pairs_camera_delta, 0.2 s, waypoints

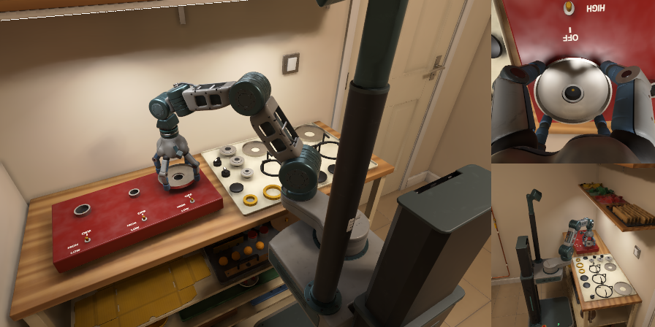R -245 36 1045, 3 82 57, -95 -15 26, 132, tips 0 -75 158, 75 0 159, 0 75 159, -75 0 159. Base. Camera 711, -3 -82 -57

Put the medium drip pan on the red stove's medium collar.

position x=+1 y=+4 z=+4 grip=-15 thumb thumb_x=+0 thumb_y=+48 thumb_z=-6 index index_x=-74 index_y=+3 index_z=-18 middle middle_x=+0 middle_y=-74 middle_z=-18 ring ring_x=+74 ring_y=+3 ring_z=-18 | base forward=+0 left=+0 turn_left=+0.0
